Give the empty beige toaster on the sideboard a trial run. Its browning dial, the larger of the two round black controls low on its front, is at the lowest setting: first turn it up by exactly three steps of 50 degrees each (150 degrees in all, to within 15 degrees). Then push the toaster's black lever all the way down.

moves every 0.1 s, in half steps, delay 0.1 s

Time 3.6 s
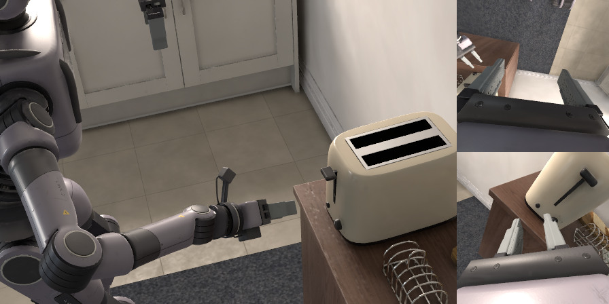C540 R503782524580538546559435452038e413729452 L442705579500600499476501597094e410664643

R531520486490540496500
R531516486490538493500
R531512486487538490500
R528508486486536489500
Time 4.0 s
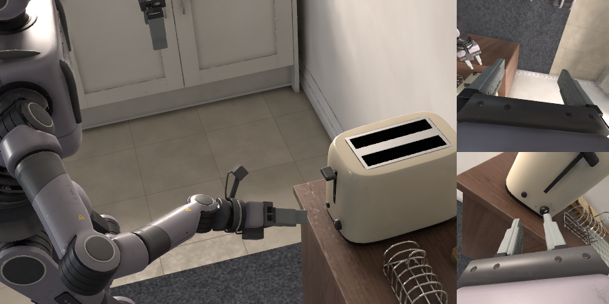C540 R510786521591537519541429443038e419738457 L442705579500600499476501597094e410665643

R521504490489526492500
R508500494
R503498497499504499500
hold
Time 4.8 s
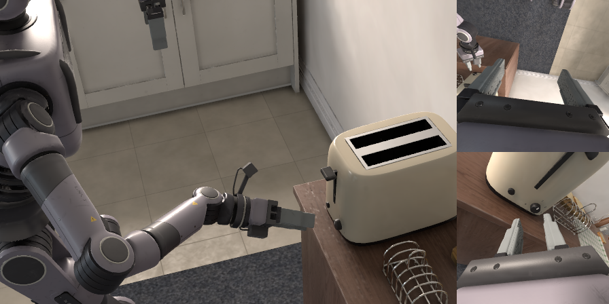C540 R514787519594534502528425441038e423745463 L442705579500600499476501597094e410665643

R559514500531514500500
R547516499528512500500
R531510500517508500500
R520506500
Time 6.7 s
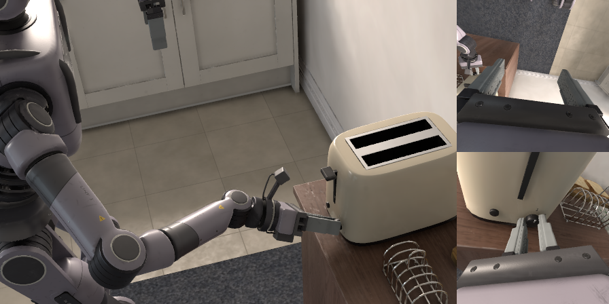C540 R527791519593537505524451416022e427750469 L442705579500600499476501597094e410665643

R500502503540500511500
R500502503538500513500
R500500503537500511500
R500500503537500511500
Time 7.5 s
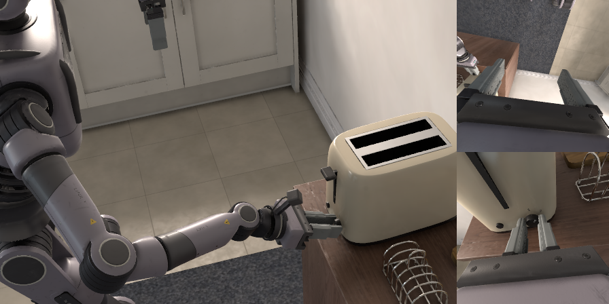C540 R527791520586542528527508404022e424747465 L442705579500600499476501597094e410665643

R499500501537498511500
R499500501537500511500
R499500501537500511500
R499500501538500510500
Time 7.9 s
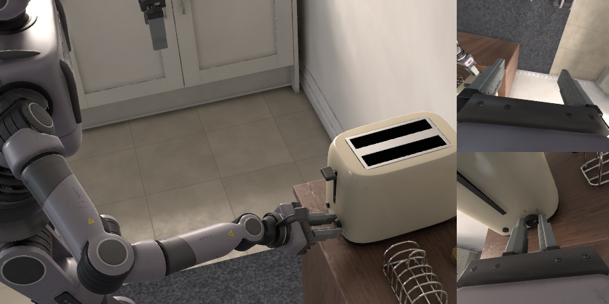C540 R527791520582539541525539412022e423746463 L442705579500600499476501597094e410665643

R499500501538500510500
R499498501535500510515
R499498501521500507500
hold
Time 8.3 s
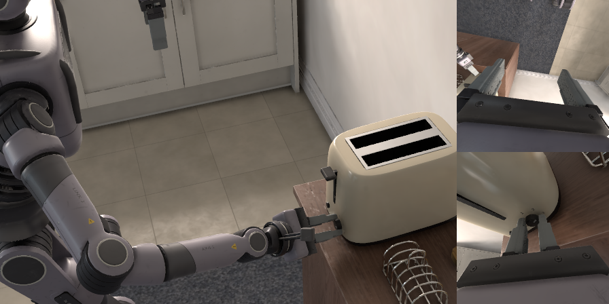C540 R527791520580534549522560423022e423746463 L442705579500600499476501597094e410665643

hold
hold
hold
R501502499497500500500
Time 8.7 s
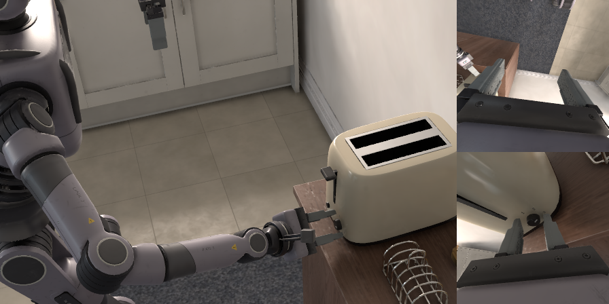C540 R527791520580533549522561424037e423746463 L442705579500600499476501597094e410665643

R501502499484500496500
R501502499472500492500
R500502500463500489500
R501500499460500489500
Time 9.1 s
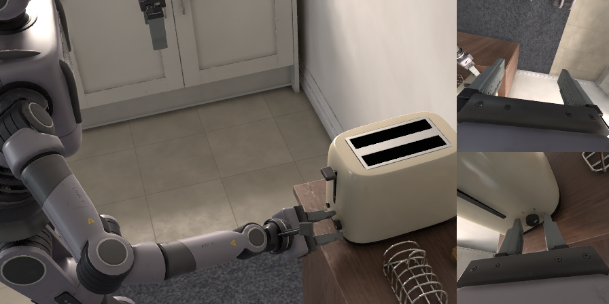C540 R527791520581537545524549416037e423746463 L442705579500600499476501597094e410665643

R501500499462500490500
R501500499462500490500
R500500497463500489500
R499500499462500487500
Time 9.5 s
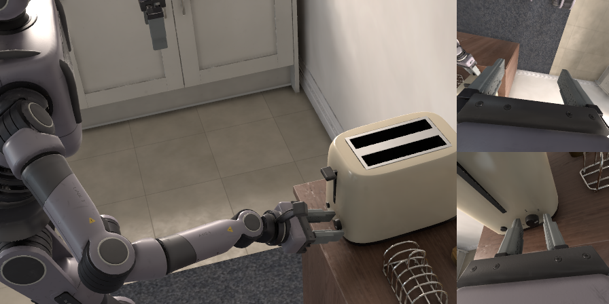C540 R527791520584542534527521406037e423746464 L442705579500600499476501597094e410665643

R500502500463500489500
R500502500462500490500
R501500499462500490500
R501498499463500489500e503512511
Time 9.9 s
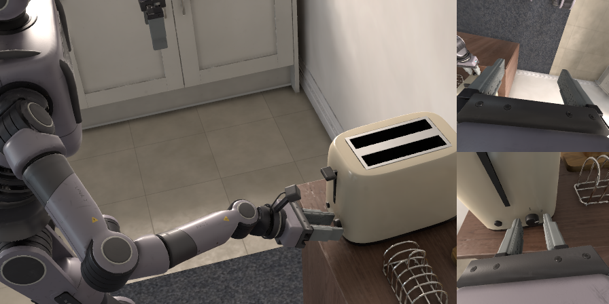C540 R527791519588542522528492404037e424746465 L442705579500600499476501597094e410665643

R501500499463500489500
R500502500463500489500
R500500500462500487500
R500500500463500489500
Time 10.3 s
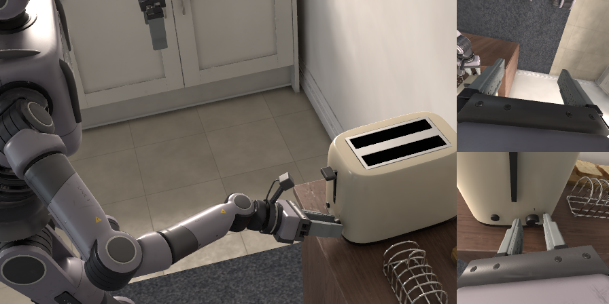C540 R527791519591539511526464410037e425749467 L442705579500600499476501597094e410664643

R501498499463500489500
R501498499465500490500
R500500500477502494500
hold
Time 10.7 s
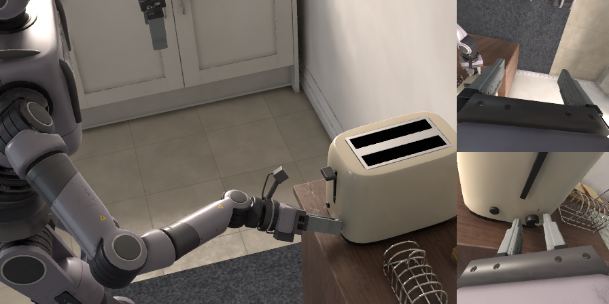C540 R527791519594534501522440423037e427750470 L442705579500600499476501597094e410664643

hold
R500500497500500500477
hold
hold
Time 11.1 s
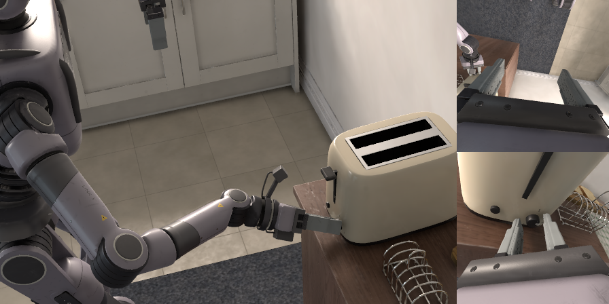C540 R527791519594534500522439424037e427751470 L442705579500600499476501597094e410664643

hold
R500500500
hold
R500500500503500500500
R500500500516500504500
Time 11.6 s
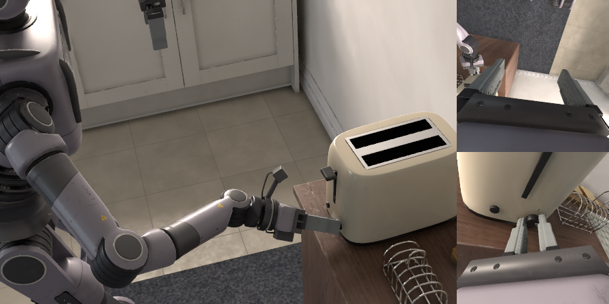C540 R527791519594534500522440423022e427750470 L442705579500600499476501597094e410664643

R499500501531500508500
R499500501537500511500
R499500501537500511500
R500500503538500510500
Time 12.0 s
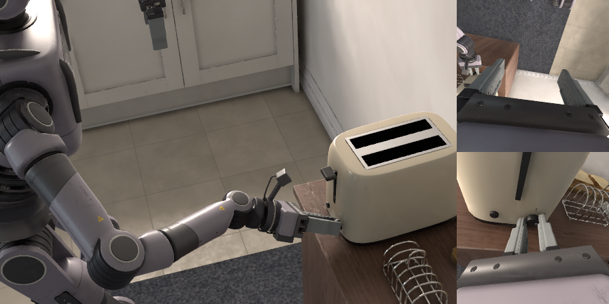C540 R527791519592539508525458413022e426749469 L442705579500600499476501597094e410664643

R499500501538500510500
R499500501538500510500
R499500501537500511500
R499500501537500511500
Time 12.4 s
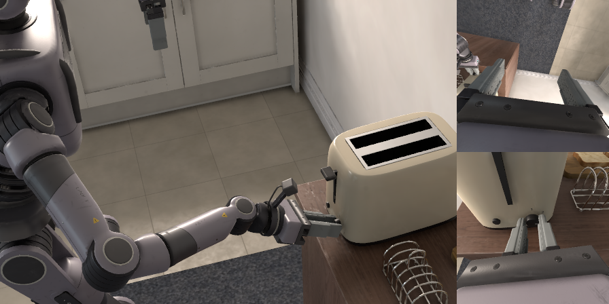C540 R527791519589542519527486405022e425748466 L442705579500600499476501597094e410664643

R499500501538500510500
R499500501538500510500
R499500501537500511500
R499500501537498511500
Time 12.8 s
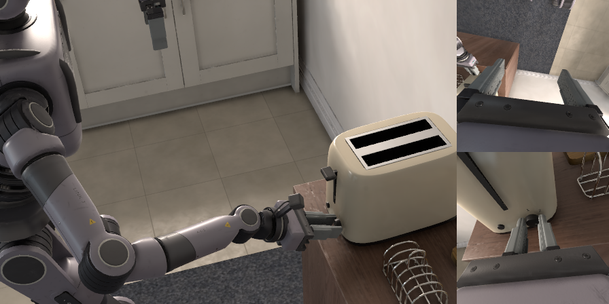C540 R527791520586542531527515405022e423747465 L442705579500600499476501597094e410664643

R499500501537498511500
R499500501537500511500
R499498501537500511500
R499498501537500511500
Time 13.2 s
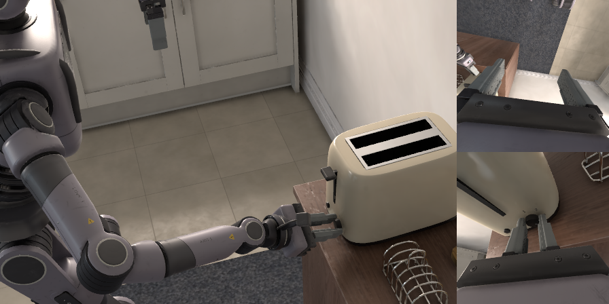C540 R527791520582538542525543413022e423746464 L442705579500600499476501597094e410664643

R499498501535500510515
R499498501523500506500
hold
hold
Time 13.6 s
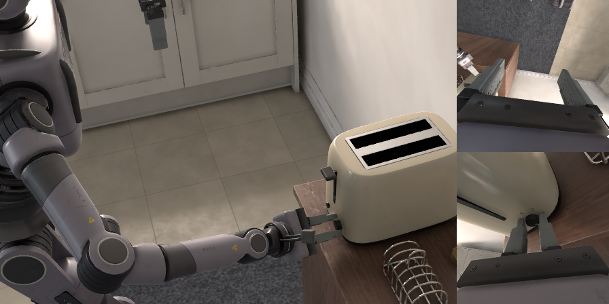C540 R527791520580533550522561424037e423745464 L442705579500600499476501597094e410664643

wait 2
R501500499500500500500
R497500497
R479492484496500499500
R459480476490502496463
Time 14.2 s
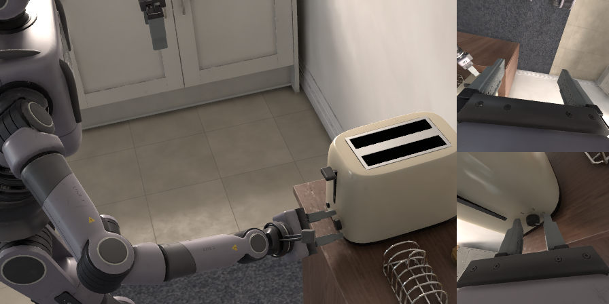C540 R526790520580533550522561424037e421745462 L442705579500600499476501597094e410664643

R453450490484502490500
R460422511476502484500
R472400520472504480500
R483394520472506477500
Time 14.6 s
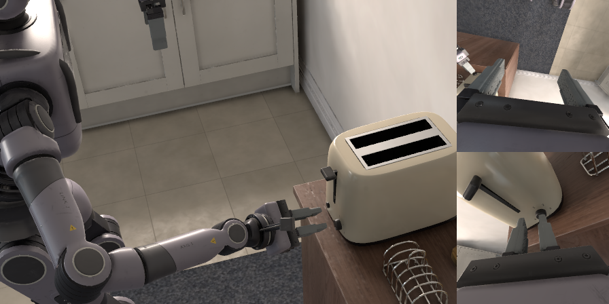C540 R518781519583534545525550417007e414743457 L442705579500600499476501597094e410664643

R496394518470506476500e503484494
R507400518470504476500
R520422517472504477500
R531448517470502479500
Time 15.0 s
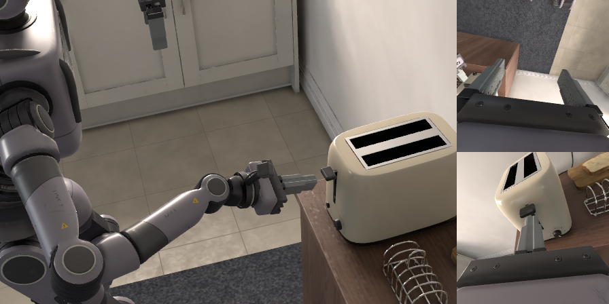C540 R516759523590528535528526407000e414739455 L442705579500600499476501597094e410664643

R537478517472500480500
R535498516476500484500
R521506510486500492500
hold
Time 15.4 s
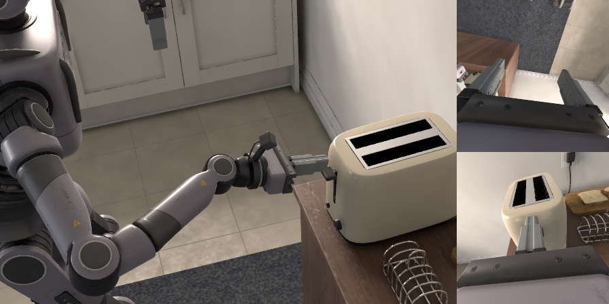C540 R524752526593521529529501404000e421743461 L442705579500600499476501597094e410664643

R500502500
hold
R500504500
R500518503
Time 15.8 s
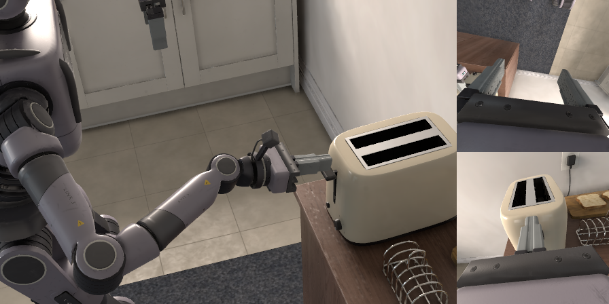C540 R524752526594521528529500404000e421743461 L442705579500600499476501597094e410664643

R500534503
R500548503
R499560501
R500570500
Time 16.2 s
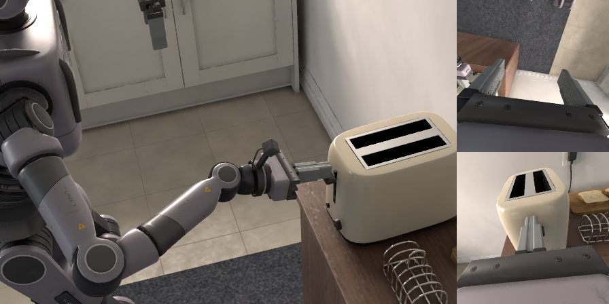C540 R524759527594520529529500404000e420747462 L442705579500600499476501597094e410664643

R500572500
R500570500
R499566499499500504500
R499558499
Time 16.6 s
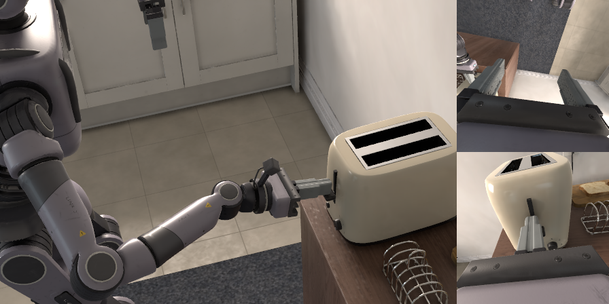C540 R524771527594519529529500404000e417755466 L442705579500600499476501597094e410664643

R500540500
R497530500
hold
hold
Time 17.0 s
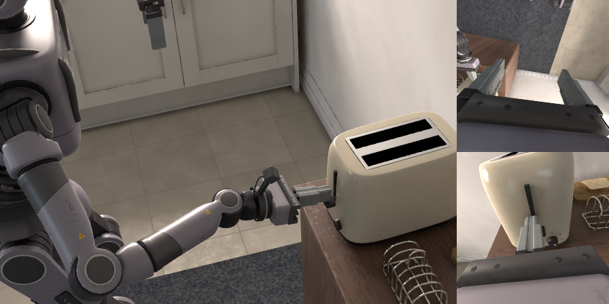C540 R524774527594518529529500404000e416758468 L441705579500600499476501597094e410664643

hold
R497508497
R494488494499500507540
R477470489497500506540e494466469
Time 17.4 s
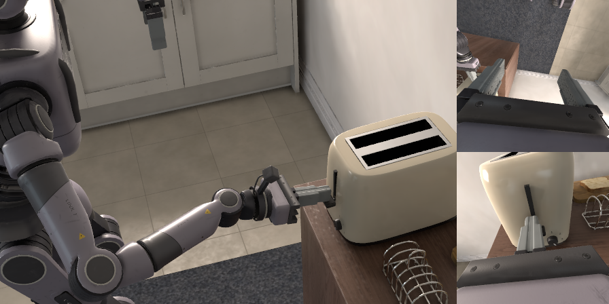C540 R524774527594519529529500404000e416758468 L442705579500600499476501597094e410664643

R455456486500500503540
R425462476501500501540
R408474467500502500540
R404482466500502500540
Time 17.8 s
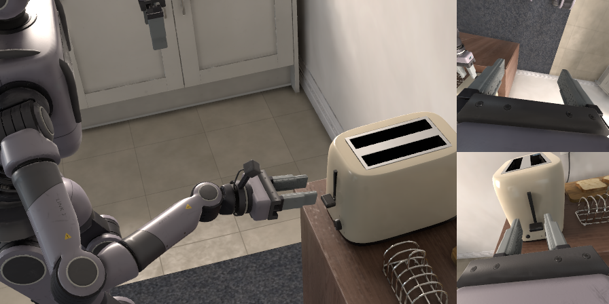C540 R509766522594521528529500404055e407747456 L442705579500600499476501597094e410664643

R411486470500500500539e452418449
R445492484e479434467
R482498496
hold
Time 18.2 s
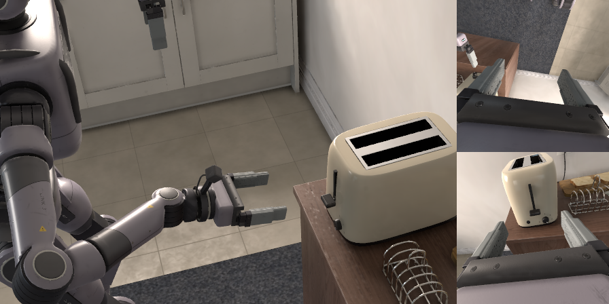C540 R497764519593521529529500404094e401736449 L442705579500600499476501597094e410664643

hold
hold
R500500500
hold
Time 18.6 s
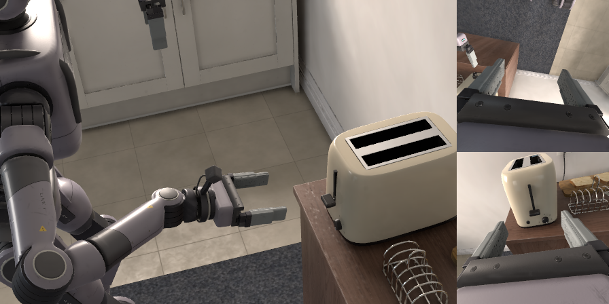C540 R497764519594521529529500404094e401736449 L442705579500600499476501597094e410664643

hold
hold
hold
hold
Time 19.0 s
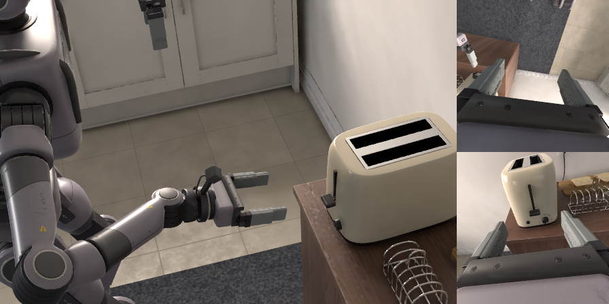C540 R497764519594521529529500404094e401736449 L442705579500600499476501597094e410664643

done
